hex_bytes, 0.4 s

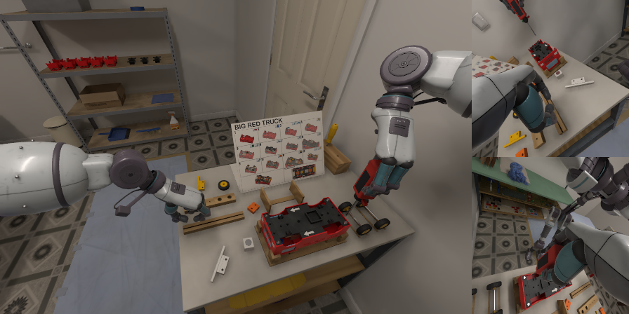R 341 353 318, -1 100 0, -39 0 -92, 38, tips 22 27 153, 33 82 155, 9 89 155. L -143 547 325, 1 100 0, -99 1 -10, 4, tips 24 -41 134, 27 -76 136, 9 -54 93. Base. Camera 663, 0 66 76, 100 0 0

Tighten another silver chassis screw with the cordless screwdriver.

8457CB8ED8037E6888CE37EA8007FF800800800800800800800800800800800800F82800800800800800800800800800800800800
